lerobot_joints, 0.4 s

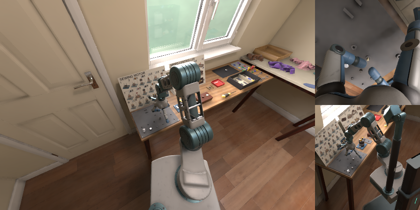R joints 5 -29 31 115 0 35 90, 553 128 773, 0 0 -100, 39 -92 0, 13, tips 0 -16 128, 124 0 138, 0 16 128, -124 0 138. Torso joints 529. Base. Head -1 50. Camera 17 162 1497, 64 -1 -77, -1 -100 0
{"j1.pos": 5.0, "j2.pos": -28.6, "j3.pos": 30.5, "j4.pos": 114.5, "j5.pos": 0.0, "j6.pos": 35.1, "j7.pos": 90.3, "grip.pos": 8, "thumb_x.pos": 0.0, "thumb_y.pos": -16.0, "thumb_z.pos": 127.6, "index_x.pos": 123.7, "index_y.pos": 0.0, "index_z.pos": 138.3, "middle_x.pos": 0.0, "middle_y.pos": 16.2, "middle_z.pos": 127.9, "ring_x.pos": -124.1, "ring_y.pos": 0.0, "ring_z.pos": 138.1, "t1.pos": 529.4, "forward.pos": 0.0, "left.pos": 0.0, "turn_left.pos": 0.0, "pan.pos": -0.7, "tilt.pos": 50.1}

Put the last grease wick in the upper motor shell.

{"j1.pos": 4.8, "j2.pos": -28.2, "j3.pos": 35.1, "j4.pos": 114.2, "j5.pos": 0.0, "j6.pos": 30.8, "j7.pos": 90.1, "grip.pos": 8, "thumb_x.pos": 0.0, "thumb_y.pos": -16.3, "thumb_z.pos": 127.6, "index_x.pos": 123.5, "index_y.pos": 0.0, "index_z.pos": 138.4, "middle_x.pos": 0.0, "middle_y.pos": 16.6, "middle_z.pos": 127.8, "ring_x.pos": -124.3, "ring_y.pos": 0.0, "ring_z.pos": 137.8, "t1.pos": 529.4, "forward.pos": 0.2, "left.pos": 0.0, "turn_left.pos": 0.0, "pan.pos": -0.6, "tilt.pos": 50.1}
